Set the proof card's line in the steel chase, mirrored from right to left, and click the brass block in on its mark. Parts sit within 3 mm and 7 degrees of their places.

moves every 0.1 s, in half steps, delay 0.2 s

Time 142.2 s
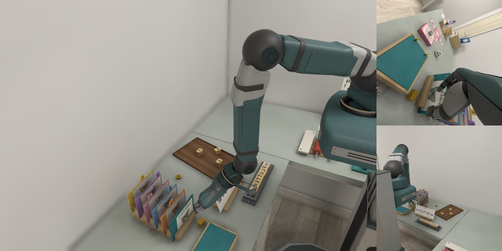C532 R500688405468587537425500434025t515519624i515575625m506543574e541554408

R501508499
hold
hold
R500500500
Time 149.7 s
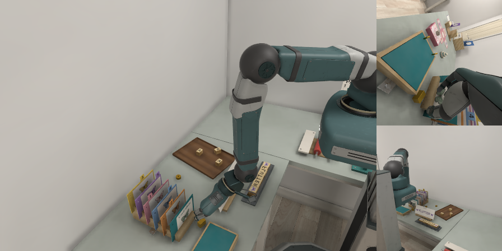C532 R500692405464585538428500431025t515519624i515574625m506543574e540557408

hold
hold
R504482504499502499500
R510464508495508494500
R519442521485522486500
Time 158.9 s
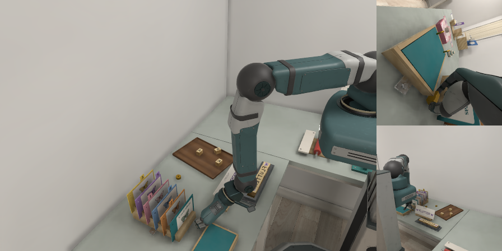C532 R500704405463585538428500431013t515527624i515568625m507543572e539569407

R500476500m500500497
R500454500497502500500m500500497
R503432500
R503408503497502506500m500500497
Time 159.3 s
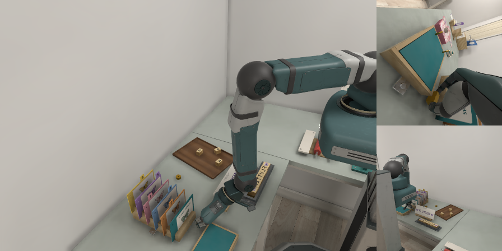C532 R500701405463585538428500431013t515527624i516567625m507543569e539564407

R504390504495504510500
R517386509485512516500m500500497
R537392517473522524500
R564428526463528528500
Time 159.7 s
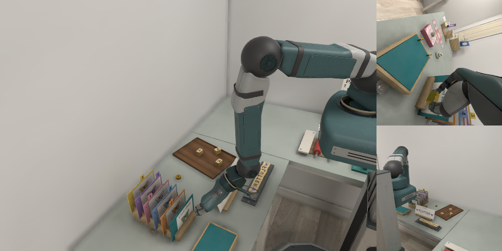C532 R501680405460584536426494433013t515527624i516567625m507543566e543545409

R593482532458532525500m500501499
R607532532460530512500
R603558528466528493500
R588576523475524469500
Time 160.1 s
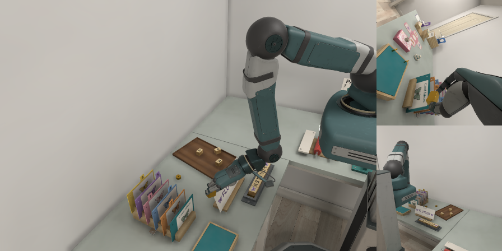C532 R513668409452584524419468452013t515527624i516567625m507544564e543545411

R571590516483520448500
R553592511491514446500
R532588506496508460500
R517574504498504477500
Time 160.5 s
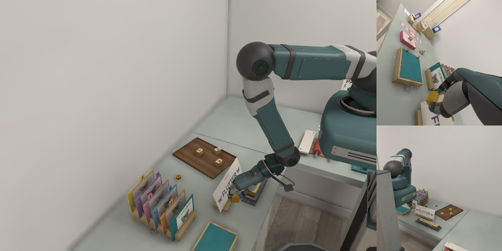C532 R533684413473595514406477473013t515527624i516567625m507544563e539558415

R507552502499502490500
R504532502
R501520501
R502512496500498500500
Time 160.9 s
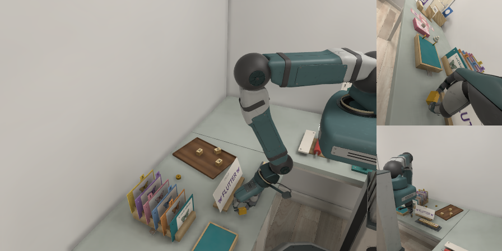C532 R538701414493599512403496478013t515527624i516567625m507544563e538567416

R502506487500496500500
R504502486500496500500
hold
hold
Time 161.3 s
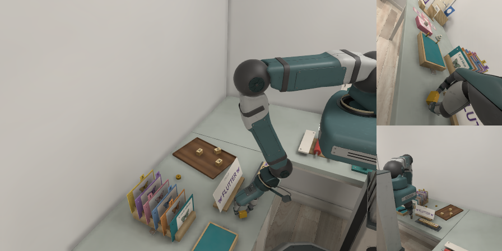C532 R538703412493599512403496476013t514527624i516567625m507544563e538569414

hold
Rt501507499i500493499
R500498500t500499500i500499500
Rt500498500i500502500
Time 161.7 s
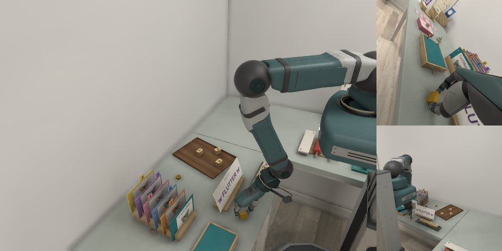C532 R539703412493599512403496475013t514527624i516567625m507544563e538569414

R500496500t500496500i501504500
R500494500t500493500i500507500m500499503
R500492500t501494500m500500506
R500488500i500503500m500499507
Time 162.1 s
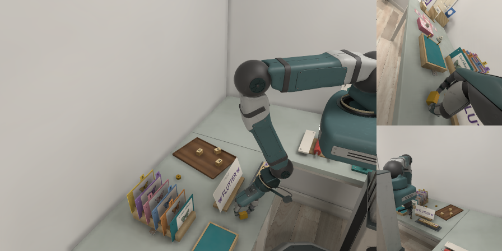C532 R539703412493599512403496475018t514524624i516571626m507544563e538569414

R500480500m500500506
R500464500m500500505
R500452500
R500458500500500494500
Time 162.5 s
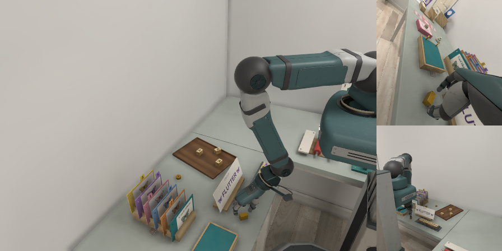C532 R539699412493599512403496475025t515519624i515575626m507543572e538564414

R497472500500500492500
hold
R500500500
hold
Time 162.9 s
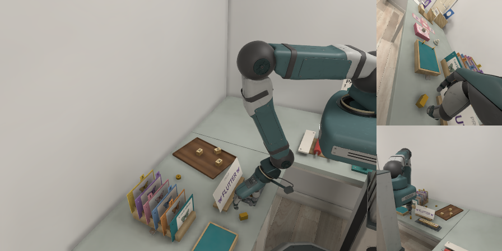C532 R538692412496599512403499475025t515519624i516575626m507543574e540556414

R500502500
hold
hold
hold
R503514497499500499500i500499499
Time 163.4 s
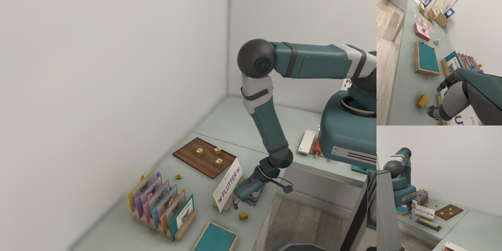C532 R538692412496599512403500475025t515519624i516575626m507543574e540556414

R505528493497502497500
R505536493
R502538496497502500500
R500534497
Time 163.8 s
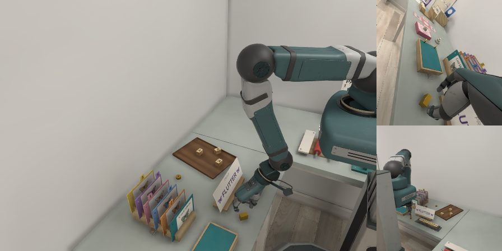C532 R539696411498599511403501476025t515519624i516574625m507543574e539558413

R501528499
R501518499
R500510500
hold
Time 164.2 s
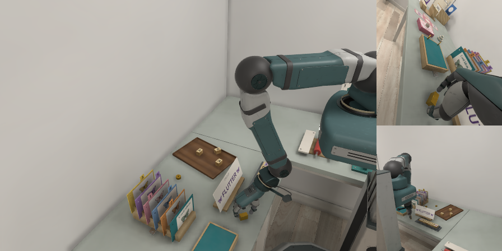C532 R539703410498599510403500477025t515519624i516574625m507543574e538567412

hold
R500500500
hold
Rt500506500i500496500
Rt500502500i500500501
Rt500506499i500496500m500500499
Rt500504500i500496500m500500501
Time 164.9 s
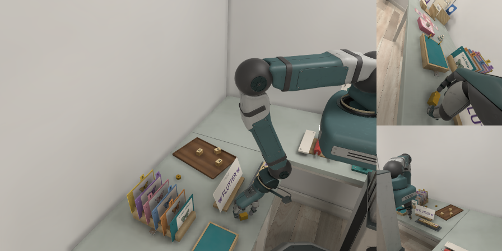C532 R539704410498599510403500477021t515522624i516572625m507543574e538568412

Ri500495500
Rt500503500i500496500
Rt500504500i499500500
Rt500503499i500497499m499500499
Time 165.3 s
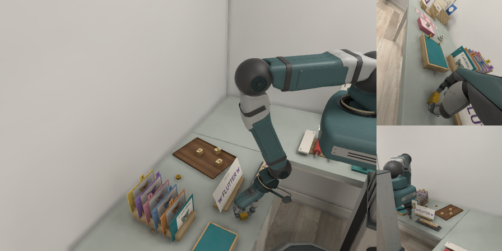C532 R539704410498599510403500477015t515526624i516569626m507543575e538568412

Rt500507498i501492498m500500497
Rt501511497i502486497
R500498500m500500497
R501488501499502499500t501512497m500500497
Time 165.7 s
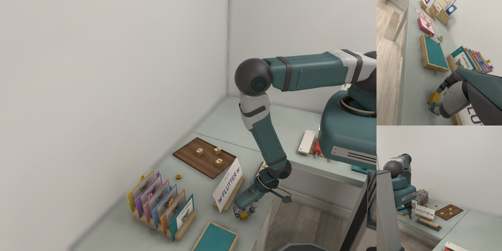C532 R539704410498599510403500477013t515527624i515568625m506543573e538568412

R500476503496508498500m500500497
R500472506486522499500m500500497
R500476508476536497500m500500497
R499486511469550496500
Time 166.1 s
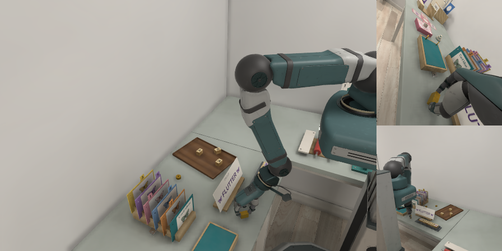C532 R539700410499600506401500484013t515527624i516567625m507544569e538564413

R499496514465558494500m500500497
R502504514466554495500
R504512513472546499500
R502518509480534499500m500501498
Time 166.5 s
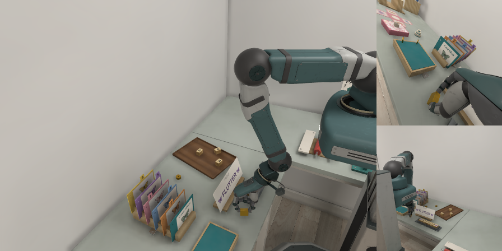C532 R539698412501599484402504518013t515527624i516567625m507544565e538562417

R501520507487520498500
R500516503494510500500
R500512500
R497508494500498500500
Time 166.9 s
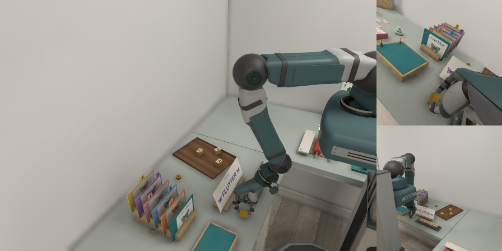C532 R539702413497596471408508538014t515527624i516567625m507545563e538568420

R495504488500496500500
R496502490
R499500496500498500500
hold
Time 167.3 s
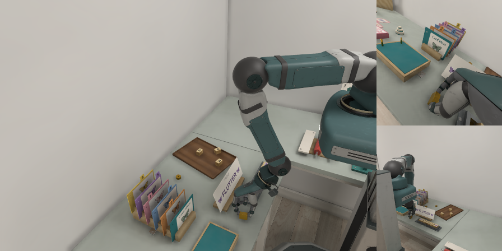C532 R539703411497596471407508537014t515527624i516567625m507545563e538569419

hold
Rt501509498i501491498
R500498500t500503499i500497499
Rt500499500i500501500
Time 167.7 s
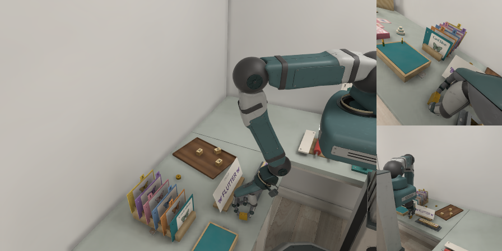C532 R539703411497596471407508536014t515527624i515567625m507545563e538569418

R500496500t500497500i500503500
R500494500t500495500i500505500
R500492500t500493500i500506500m500499505
R500488500t500495500m500500506
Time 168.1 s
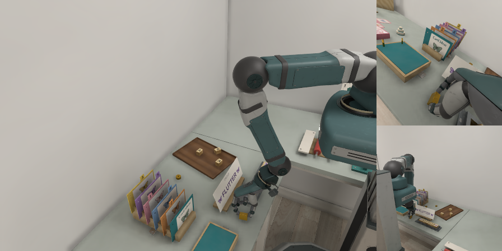C532 R539703411497596471407508536017t515525624i515570625m507545563e538568418

R500480500i500502500m500500506
R501460501m500500506
R505446506500502503500m500499505
R512456516499506511500
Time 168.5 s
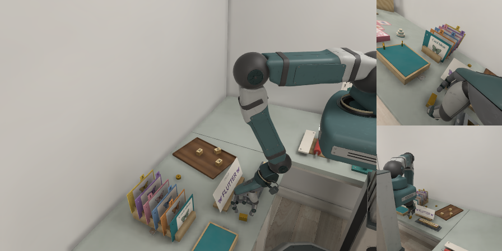C532 R539698411497596471407508536025t515519624i515575625m507544571e538563418

R516476523501510516500
R512496519499506511500
R505506509
R501506501
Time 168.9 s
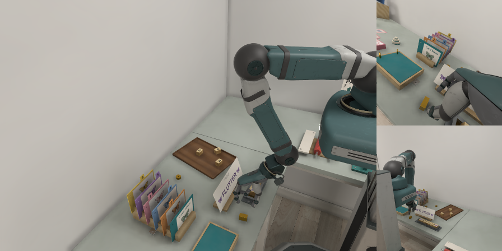C532 R541691415488595471409501540025t515519624i515575625m507543574e538562422

hold
hold
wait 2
R495510488500496500500
R490522477501490501500
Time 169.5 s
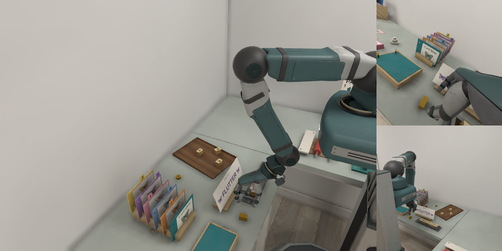C532 R541692415488595471409500541025t515519624i515575625m507543574e538563422

R490534477501490501500
R494540481501492499500
R496536490
R499530496500498500500
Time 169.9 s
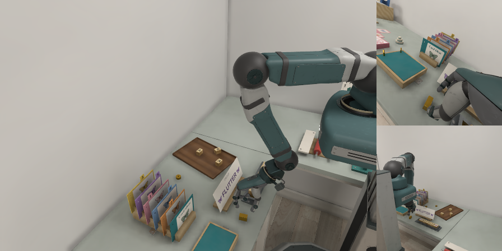C532 R539698411489595472406500535025t515519624i515575625m507543574e538569418

R499522499
R499512499
R500506500
hold
